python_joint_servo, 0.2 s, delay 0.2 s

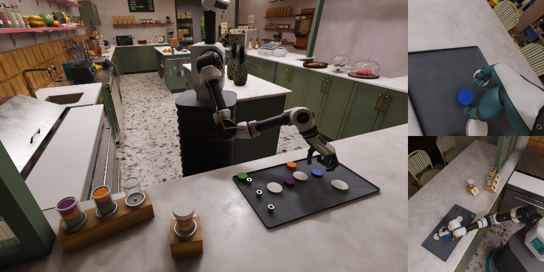R joints 18 33 95 16 -79 28, 512 -457 57, 0 0 -100, 89 -45 0, 55, tips 15 12 125, 24 82 125, 6 82 125, -10 40 66, -21 39 59. Torso joints 429. Base. Camera 179 -1211 580, -17 86 -48, 98 18 -2
arm.servo_j([0.314, 0.569, 1.662, 0.277, -1.384, 0.483])
arm.gripper.move(0.055)
arm.move_thumb(0.015, 0.012, 0.125)
arm.move_index(0.024, 0.082, 0.125)
arm.move_middle(0.006, 0.082, 0.125)
arm.move_ring(-0.010, 0.040, 0.066)
arm.move_little(-0.021, 0.039, 0.059)
torso.move(0.429)
base.move(0.000, 0.000, 0.000)

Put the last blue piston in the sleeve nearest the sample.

arm.servo_j([0.305, 0.559, 1.647, 0.266, -1.360, 0.480])
arm.move_thumb(0.015, 0.013, 0.124)
arm.move_index(0.024, 0.082, 0.126)
